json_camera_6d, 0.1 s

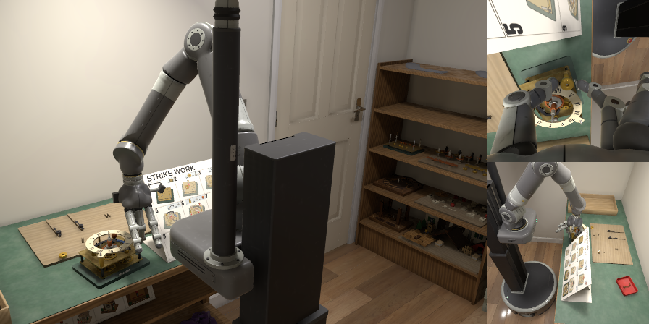R -338 230 1450, 0 96 29, 48 26 -84, 34, tips 0 -30 176, 30 124 157, 0 27 178, -30 125 157. Base. Camera 842, 3 -94 -35
{"arm": {"position": [-0.338, 0.230, 1.450], "rotation": [0.878, -0.143, 0.457, 0.479, 0.258, -0.839], "gripper": 0.034, "thumb": [0.000, -0.030, 0.176], "index": [0.030, 0.124, 0.157], "middle": [0.000, 0.027, 0.178], "ring": [-0.030, 0.125, 0.157]}, "base": [0.000, 0.000, 0.000]}

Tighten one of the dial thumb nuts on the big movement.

{"arm": {"position": [-0.338, 0.230, 1.450], "rotation": [0.878, -0.143, 0.456, 0.478, 0.258, -0.839], "gripper": 0.026, "thumb": [0.000, -0.024, 0.176], "index": [0.030, 0.125, 0.157], "middle": [0.000, 0.022, 0.178], "ring": [-0.030, 0.126, 0.157]}, "base": [0.000, 0.000, 0.000]}
